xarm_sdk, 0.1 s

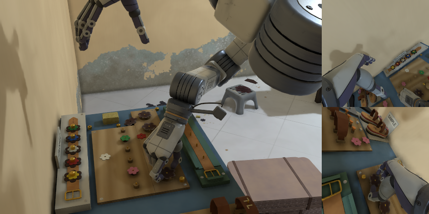R 512 34 6, 1 -1 -100, 71 71 0, 24, tips 17 20 107, 17 73 108, 6 45 63, -10 42 56, -22 41 51. L 611 28 355, 0 0 -100, -100 0 0, 96, tips 15 12 123, 21 -106 124, 4 -106 125, -13 -107 122, -28 -104 102. Base. Camera 608 659 546, -12 -87 -48, -99 14 -1
right.set_servo_cartesian([512.0, 34.4, 5.5, -179.9, 1.2, 134.9])
right.set_gripper_position(211)
right.move_thumb(16.8, 19.8, 106.7)
right.move_index(16.6, 72.6, 107.7)
right.move_middle(6.3, 44.7, 63.0)
right.move_ring(-9.9, 42.1, 56.2)
right.move_little(-21.6, 41.4, 51.3)
left.set_servo_cartesian([611.4, 27.5, 354.9, 180.0, 0.0, -90.0])
left.set_gripper_position(850)
left.move_thumb(15.1, 12.0, 123.1)
left.move_index(21.1, -105.7, 124.2)
left.move_middle(4.0, -106.2, 125.3)
left.move_ring(-12.5, -106.9, 121.6)
left.move_little(-28.1, -104.4, 102.2)
base.move(0.0, 0.0, 0.0)

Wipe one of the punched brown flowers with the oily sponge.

right.set_servo_cartesian([512.4, 34.4, 4.6, -179.9, 1.2, 134.9])
right.set_gripper_position(76)
right.move_thumb(16.0, 23.2, 105.4)
right.move_index(17.1, 68.1, 106.1)
right.move_middle(6.3, 44.8, 63.0)
right.move_ring(-10.4, 41.7, 56.8)
right.move_little(-21.2, 41.2, 51.8)
base.move(-0.2, 0.0, 0.0)
